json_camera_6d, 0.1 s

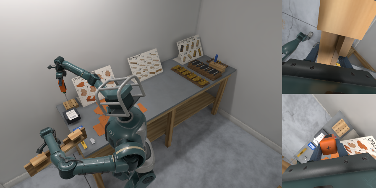R -674 -95 1578, -19 77 61, -12 -63 76, 42. L -555 395 1239, 2 78 62, -73 -41 54, 58. Base. Camera 1278, -2 -77 -64
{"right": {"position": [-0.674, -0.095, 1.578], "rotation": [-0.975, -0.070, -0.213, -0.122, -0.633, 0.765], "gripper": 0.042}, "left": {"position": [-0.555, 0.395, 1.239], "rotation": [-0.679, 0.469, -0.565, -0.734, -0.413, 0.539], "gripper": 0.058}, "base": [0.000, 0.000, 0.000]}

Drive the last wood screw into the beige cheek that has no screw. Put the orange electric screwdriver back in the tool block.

{"right": {"position": [-0.674, -0.095, 1.577], "rotation": [-0.974, -0.070, -0.213, -0.122, -0.633, 0.765], "gripper": 0.032}, "left": {"position": [-0.555, 0.393, 1.238], "rotation": [-0.679, 0.472, -0.563, -0.734, -0.416, 0.537], "gripper": 0.018}, "base": [-0.008, -0.002, -0.010]}
